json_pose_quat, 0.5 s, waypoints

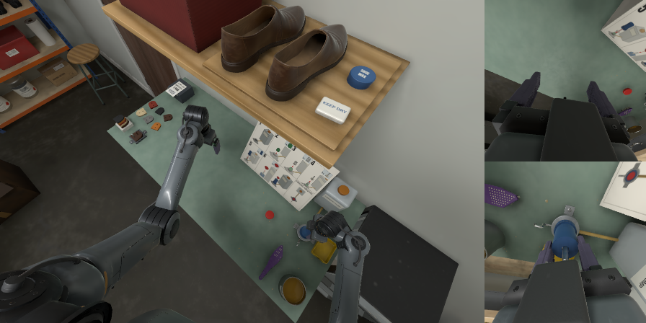R 408 -223 70, -1 1 -100, 100 7 -1, 47. L 553 325 208, 0 0 -100, 0 -100 0, 94. Base. Camera 218 23 935, 41 16 -90, 37 -93 0
{"right": {"position": [0.408, -0.223, 0.070], "rotation": [0.005, -0.683, -0.731, 0.000], "gripper": 0.047}, "left": {"position": [0.553, 0.325, 0.208], "rotation": [0.000, 1.000, 0.000, 0.000], "gripper": 0.094}, "base": [0.000, 0.000, 0.000]}

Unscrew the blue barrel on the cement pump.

{"right": {"position": [0.408, -0.221, 0.070], "rotation": [0.001, -0.199, -0.980, 0.001], "gripper": 0.035}, "base": [0.000, 0.000, -0.001]}
